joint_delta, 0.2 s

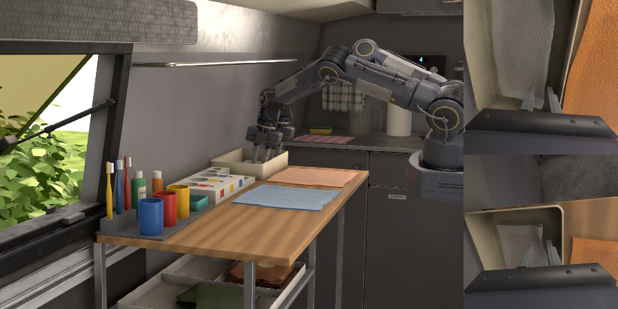R joints 0 63 12 61 -42 52 -62, 667 -139 871, 21 0 -98, -98 0 -21, 22. L joints -9 72 18 52 -48 59 -51, 665 21 871, 21 0 -98, -98 0 -21, 22. Torso joints 540. Base. Camera 20 1994 1239, 35 -92 -16, -94 -35 0

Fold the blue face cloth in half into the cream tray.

R494473499521500499508503 L493471497528496493514503 B500500500
